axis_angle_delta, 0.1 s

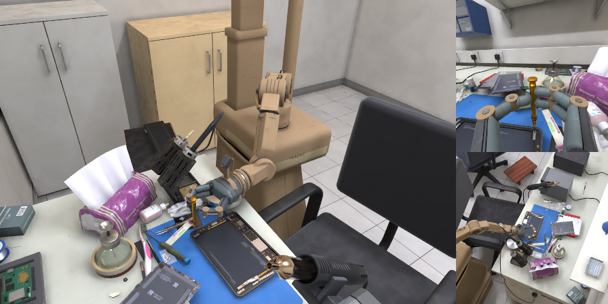R 403 -473 843, 26 -97 2, -97 -26 0, 2, tips 0 -7 107, 10 10 110, -10 9 111. Camera 892 -659 1337, -73 40 -55, 49 87 0

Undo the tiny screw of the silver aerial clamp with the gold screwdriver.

position: 0.0 0.0 -0.1; rotation: 0.01 0.02 1.00 9.5; gripper: 0.0; thumb: 0.0 1.5 -1.7; index: 0.0 -1.2 -0.6; middle: 0.0 -1.2 -0.6
